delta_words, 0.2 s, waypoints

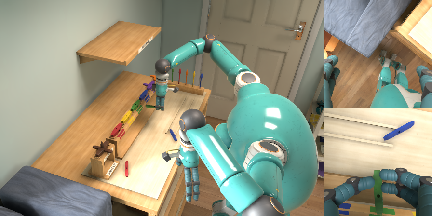R 34 926 1286, 1 100 -1, -13 0 -99, 7, tips 0 -14 129, 12 10 130, -12 11 130. L 109 771 683, 0 100 0, -23 0 97, 126, tips 0 75 145, 12 -74 147, -12 -74 147. Base. Camera 1063, 3 59 81, 100 -4 0

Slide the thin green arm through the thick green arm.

R left 23 up 4 near 20 cw 10 close 7t500512492i500491494m500490495 L away 1 tipaway 0 B500500500
